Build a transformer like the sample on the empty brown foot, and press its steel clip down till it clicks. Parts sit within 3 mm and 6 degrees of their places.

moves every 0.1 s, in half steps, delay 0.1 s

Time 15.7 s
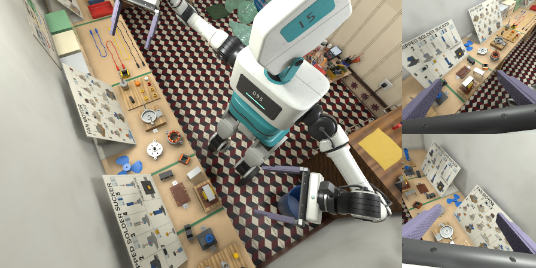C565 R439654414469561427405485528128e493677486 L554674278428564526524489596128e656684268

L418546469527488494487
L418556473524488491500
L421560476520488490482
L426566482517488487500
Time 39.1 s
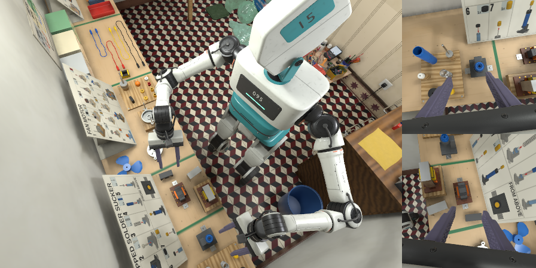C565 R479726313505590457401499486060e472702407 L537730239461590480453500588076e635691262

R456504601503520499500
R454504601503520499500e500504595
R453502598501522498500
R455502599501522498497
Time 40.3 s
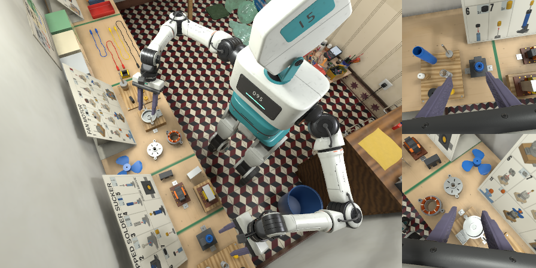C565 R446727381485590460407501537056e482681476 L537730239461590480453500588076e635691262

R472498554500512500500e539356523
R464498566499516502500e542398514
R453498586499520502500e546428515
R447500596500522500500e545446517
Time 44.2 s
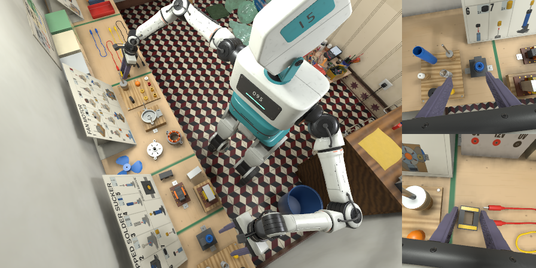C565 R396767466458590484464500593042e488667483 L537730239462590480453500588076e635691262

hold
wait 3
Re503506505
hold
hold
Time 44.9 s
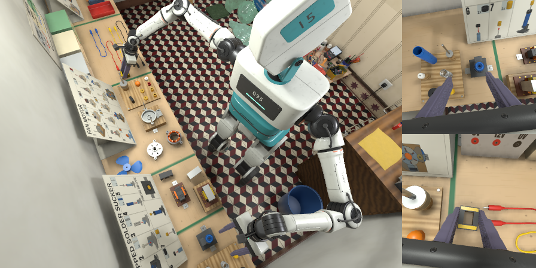C565 R396767466458590484464500593042e488668483 L537730239462590480453500588076e635691262

Re505506504 Le499500502
R499500502
hold
Re505508504 Le502500501
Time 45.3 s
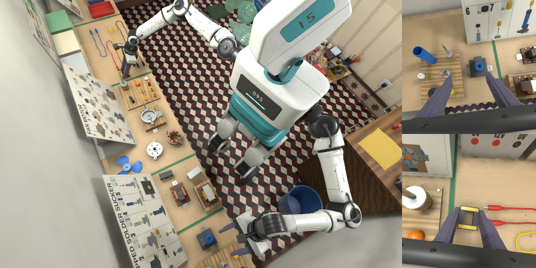C565 R396767467458589484464500593042e489669484 L537730239461590480453500588076e634691262

hold
hold
Re505506504 Le500498500
hold
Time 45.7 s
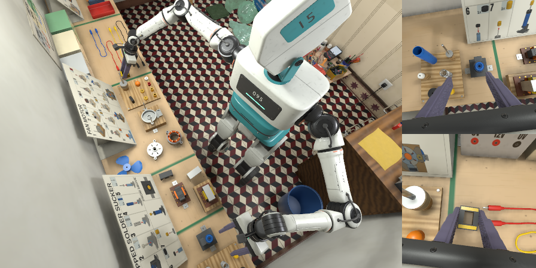C565 R396767467458590484464500593042e489670484 L537730239461590480453500588076e634691262

hold
R500474500e515504513 Le500498500
R501444498
R502412494
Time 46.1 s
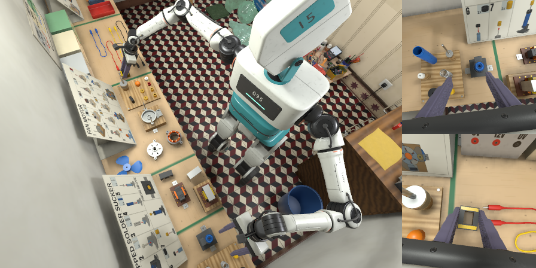C565 R396765467458590484464499593042e491671485 L537730239462590480453500588076e635691262

R504396493
R505390491
R506392487498498499500
R514398469
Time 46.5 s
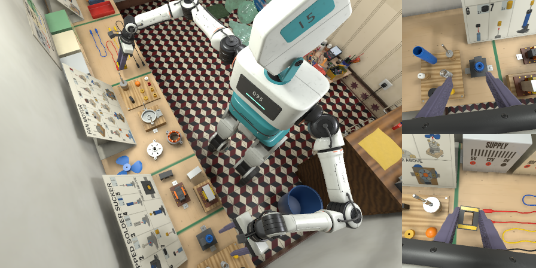C565 R397747466458590484464499593042e498669490 L537730239462590480453500588076e635691262

R524412447500498500500
R537438426e510500508
R545466409500496500500e507504504
R547486402e500502500
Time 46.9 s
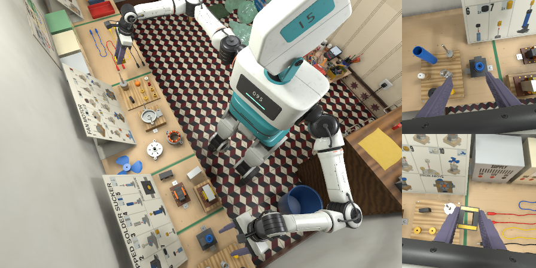C565 R402725455459590484463499593042e501669492 L537730239462590480453500588076e635691262

R550496400498498499500e494502498
R551500401498498499500
R551500401
R551500401
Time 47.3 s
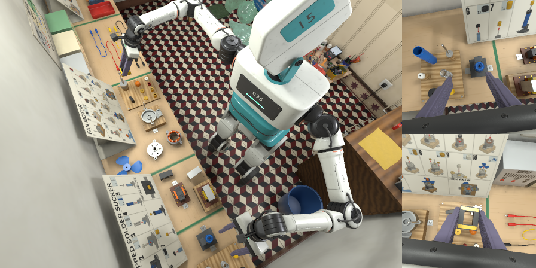C565 R413723433458589483461499592042e500669492 L537730239462590480453500588076e635691262

R550500400498498499500
R550500400
R551500401501498498500
R551500401501496498500
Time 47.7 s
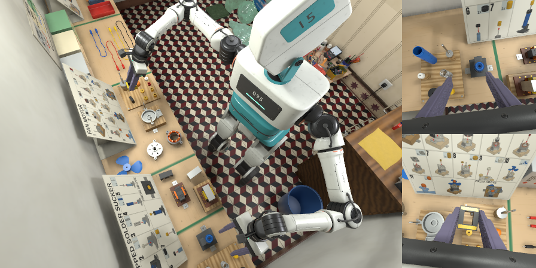C565 R424723411458589482461500592042e492669486 L537730239462590480453500588076e635691262

R549500402
R549500402
R551500401
R551500401498498499500e446500421
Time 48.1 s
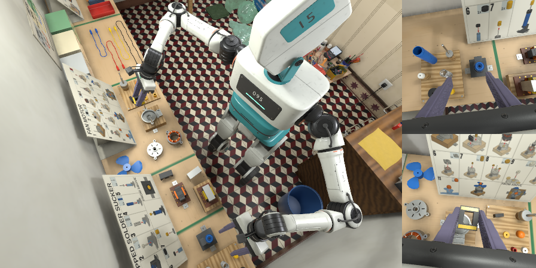C565 R434723392459590482459500591042e480670474 L537730239462590480453500588076e635691262

R549498402e451496412 Le499506502
R549498402500498500500e454498403
R551500403500496500500e462502397
R551500403e470498391
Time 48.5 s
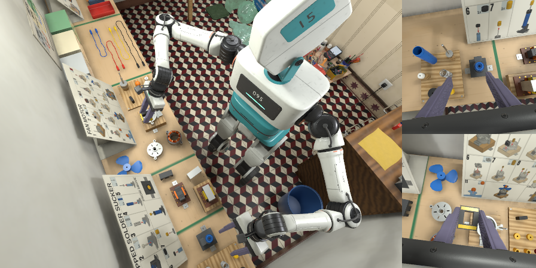C565 R447723367460590482458500591042e468670454 L537730239462590480453500588076e634692262

R551500403
R551498401
R551500401498498499500
R549500402
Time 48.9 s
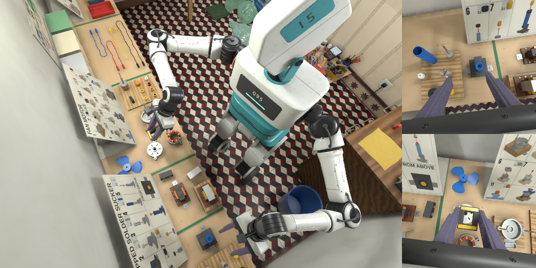C565 R458723345460590481457500590042e463670429 L537730239462590479453500588076e634692262

R549500402499498502500
R551498401499496502500
R551498401
R551498403498498499500
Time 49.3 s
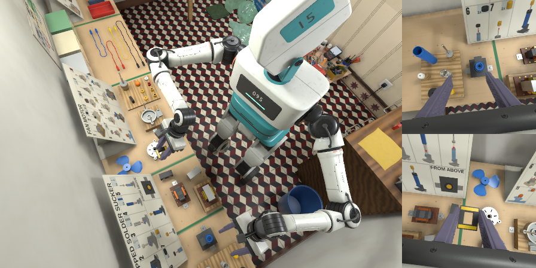C565 R469724323460590481456499590042e466671404 L537730239462590480453500588076e634692262

R549500402
R549508402
R547524408497496501500
R536556430
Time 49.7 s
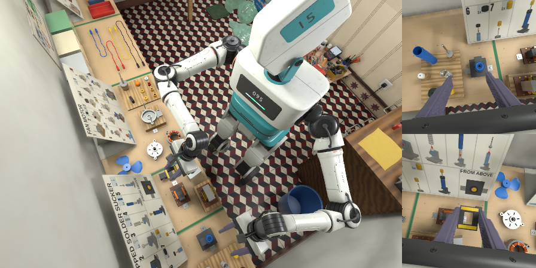C565 R480724301460590481456499590042e476671382 L537730239462590479453500588076e634692262

R522584452
R511600472498498499500
R506602487
R503584497498498499500
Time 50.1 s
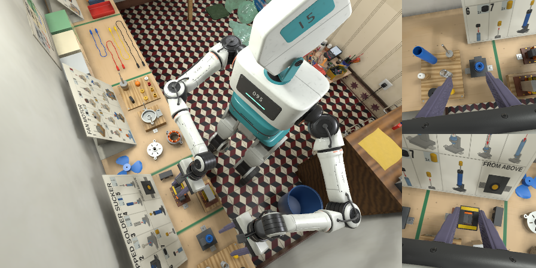C565 R486738289460590480454499589042e485679372 L537730239462590480453500588076e634692262

R500560500
R498530499
R499510502
hold
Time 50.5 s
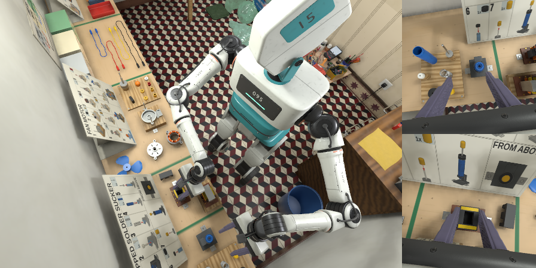C565 R487755288461589479453500589042e487686372 L537730239462590480453500588076e634692262

hold
R498504499
R498508499502500501500
R500510500
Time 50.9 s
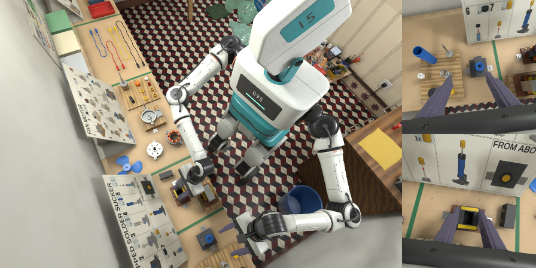C565 R487755288461589479453500589042e486686372 L537730239462590480453500588076e634692262

R500508500
R500506500
hold
hold
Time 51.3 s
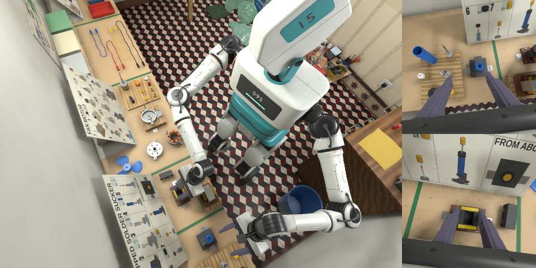C565 R486757288460590480453499588042e487687372 L537730239462590480453500588076e634692262

R499502502500502500512
hold
hold
hold
hold
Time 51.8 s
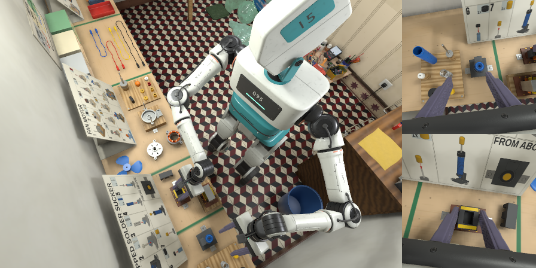C565 R486757289460590480454500589054e487687372 L537730239462590480453500588076e634692262

hold
R500474500500498500500
R500452500500496500500
R494458506500484500500e475470519
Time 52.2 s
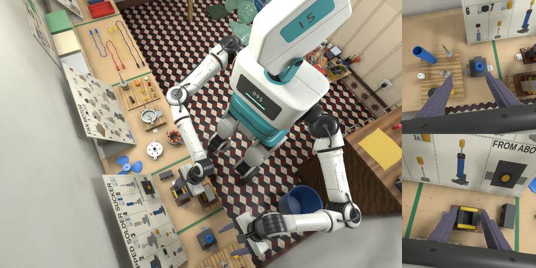C565 R486753289460589479453500588054e487686372 L537730239462590480453500588076e634692262

R489476513501470498500
R484484516501466498500
R486488517500464500500
R486490517500464500500
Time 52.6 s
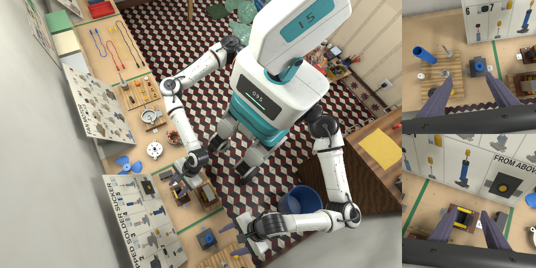C565 R484748292466590472435500576054e480681379 L537730239461590480453500588076e634692262

R486494518500464500509
R486498518500464500500
R485500520501464498530
R485500520501464498500
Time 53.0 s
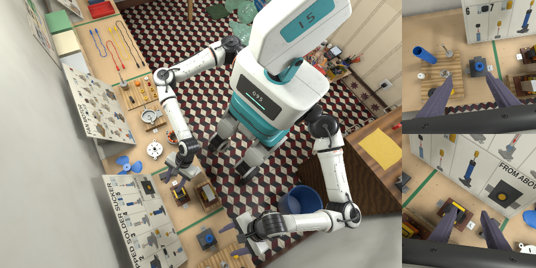C565 R481747295474589464418500558054e473680390 L537730239461590480453500588076e634692262

R485500520500464500535
R487502521502464501500
R487502521502464501500
R485500520500464500500
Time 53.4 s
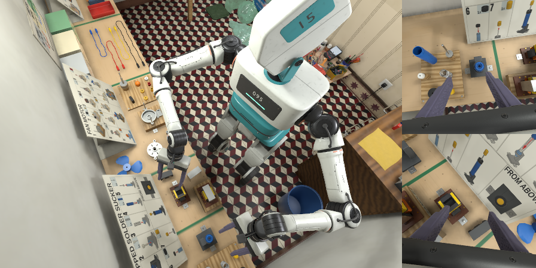C565 R478747300486590458404499529089e468680400 L537730239461590480453500588076e634692262

R487500521501464498500
R487502521501464498500
R487506521500464500500
R489512520500464500500
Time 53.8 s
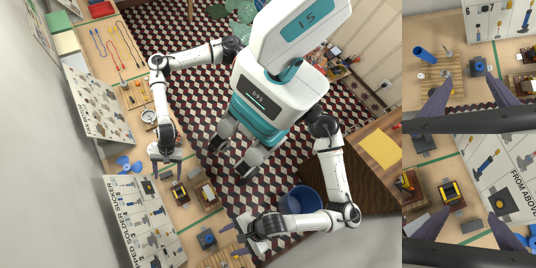C565 R475747305499590456400500502089e466680408 L537730239461590480453500588076e634692262

R490516518500464500500
R490518518500464500500
R490518518500466500500
R492514516500472500500
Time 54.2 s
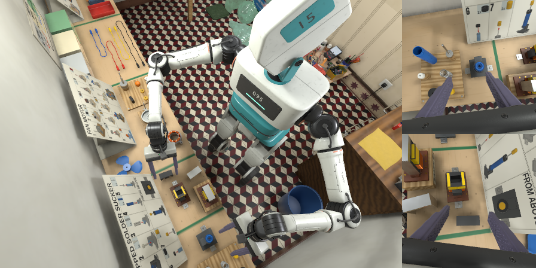C565 R472751309511590457403500475089e465682412 L537730239461590480453500588076e634692262

R494510511500480500500
hold
hold
hold
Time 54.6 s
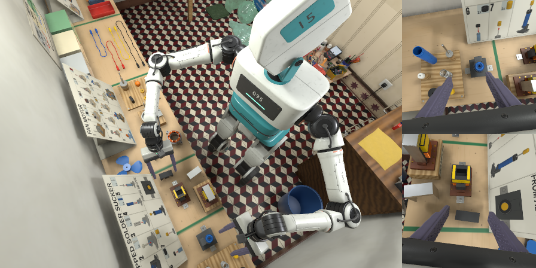C565 R471752311516590459407500463089e465684413 L537730239462590480453500588076e634692262

hold
R499522502
R499542502
R499550502
R500544500
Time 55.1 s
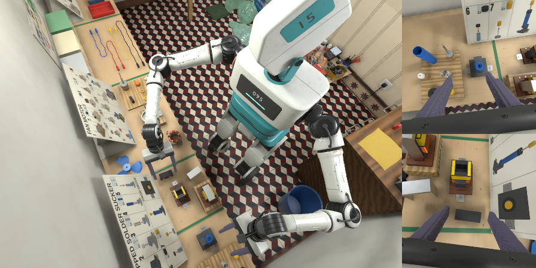C565 R471758311516590459407500463089e466686413 L537730239462590480453500588076e634692262

R500540500
R500532500
R500518500
hold
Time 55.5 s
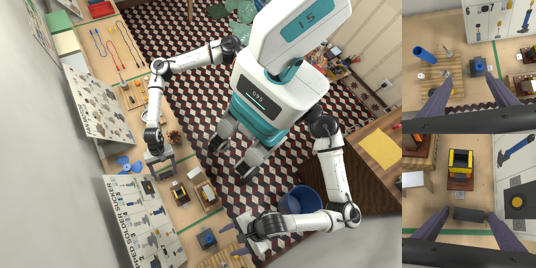C565 R471766311516590459407500463089e467690412 L537730239462590480453500588076e634692262

hold
R500500500502500501465
hold
R500500500500500500500
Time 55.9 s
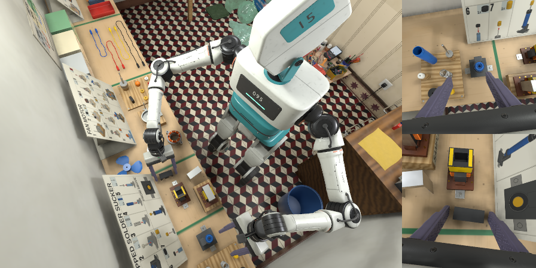C565 R471767311516590460407500463089e467690412 L537730239462590480453500588076e634692262

hold
hold
R500500500
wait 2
R500474500500502500500e495480503
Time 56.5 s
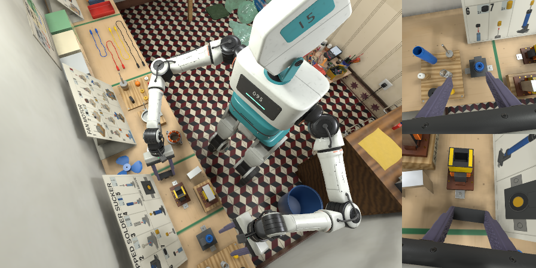C565 R471767311516590459407500463064e467690412 L537730239462590480453500588076e634692262

R501450498500506500500
R500446494500518500500
R502456492500530500500
R502460492500534500500
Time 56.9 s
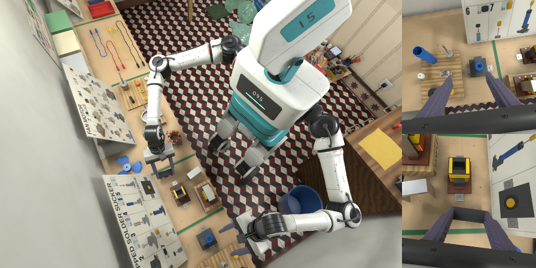C565 R471759311513590459405500470064e466685413 L537730239462590480453500588076e634692262

R503460491498536499500
R503462491498536499500
R502462492500536500500
R503464491500536500500
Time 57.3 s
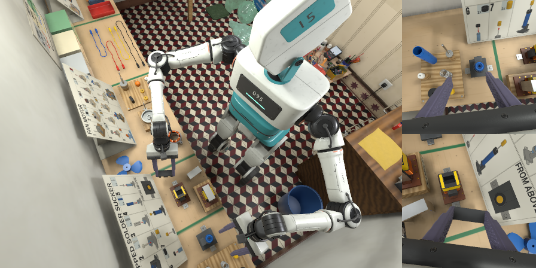C565 R472750309501590456400500497064e465681413 L537730239462590480453500588076e634692262

R506468487500538500500
R512478483500538500500
R518490478500536500500
R521496475500536500500
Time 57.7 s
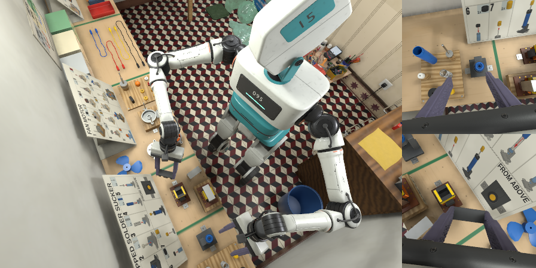C565 R473744306488590458403500526064e465678408 L537730239462590480453500588076e634692262

R519498473500536500500
R522498471500536500500
R521498473498538499500e523494444
R523498474498538499500
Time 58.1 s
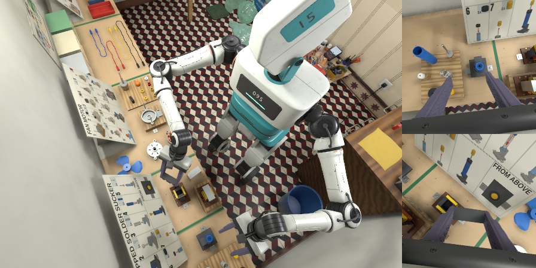C565 R478744300477590463414500551064e469678396 L537730239462590480453500588076e634692262

R521498475500536500500
R523500476500536500500
R523500474500536500500
R523500474500536500500
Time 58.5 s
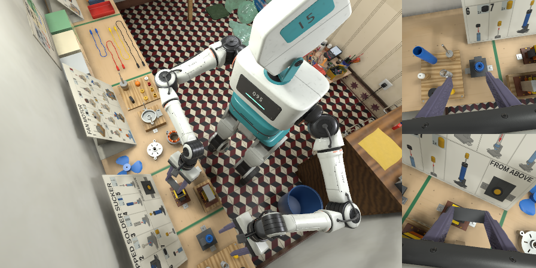C565 R483743294468590471432500574064e476677383 L537730239462590480453500588076e634692262

R522504478500534500500
R516520484499524502500
R509534492499512502500
R503524499
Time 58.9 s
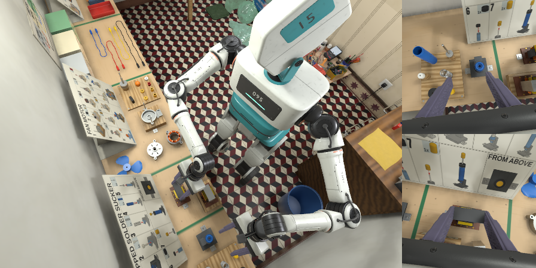C565 R487746289462590480452499588064e485679372 L537730239462590480453500588076e634692262

R500506500498500499500
hold
hold
R502504501
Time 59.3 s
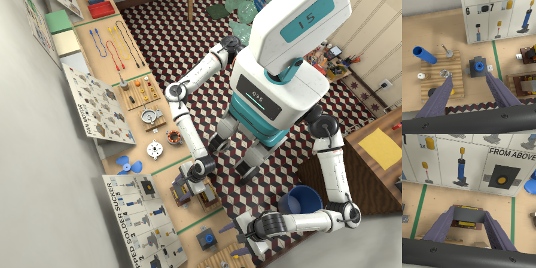C565 R488749289461590480454500589064e485681372 L537730239462590480453500588076e634692262

R502508501502502501500
R501510498
R501508498500500500500
R500508500
